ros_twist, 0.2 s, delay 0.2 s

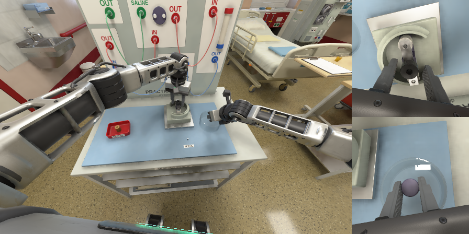R 545 -135 80, 57 23 -79, 37 -93 0, 26. L 582 48 124, 0 0 -100, 23 97 0, 44. Base. Head 6 48. Camera 118 8 534, 66 7 -75, 11 -99 0

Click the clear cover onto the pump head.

right_twist: {linear: {x: 0.000, y: 0.000, z: 0.000}, angular: {x: 0.00, y: 0.00, z: 0.00}}
right_gripper: {position: 0.017}
left_twist: {linear: {x: -0.007, y: 0.018, z: 0.068}, angular: {x: 0.00, y: 0.00, z: 0.29}}
left_gripper: {position: 0.044}
cmd_vel: {linear: {x: 0.000, y: 0.000}, angular: {z: 0.00}}
head: {pan: 0.00, tilt: 0.00}
